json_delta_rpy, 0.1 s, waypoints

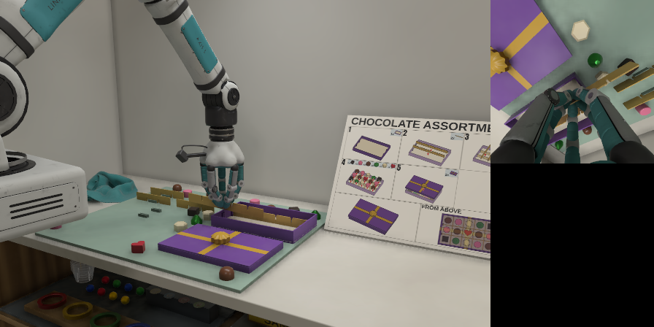R 598 32 74, -1 0 -100, 99 16 0, 8, tips 0 -9 147, 11 -3 148, 7 11 147, -7 12 147, -9 -2 150. Base. Camera -185 -714 401, 74 64 -21, 65 -76 -1

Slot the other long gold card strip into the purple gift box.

{"arm": {"position": {"x": 30.6, "y": -77.3, "z": -1.2}, "rotation": {"roll": -0.3, "pitch": 0.1, "yaw": 0.0}, "grip": 0.00, "thumb": {"thumb_x": 0.0, "thumb_y": 4.6, "thumb_z": -2.2}, "index": {"index_x": -5.1, "index_y": 2.9, "index_z": -3.0}, "middle": {"middle_x": -3.3, "middle_y": -5.7, "middle_z": -3.1}, "ring": {"ring_x": 3.1, "ring_y": -5.5, "ring_z": -3.2}, "little": {"little_x": 7.0, "little_y": 5.0, "little_z": -4.0}}, "base": {"forward": 0.3, "left": 0.8, "turn_left": 0.0}}
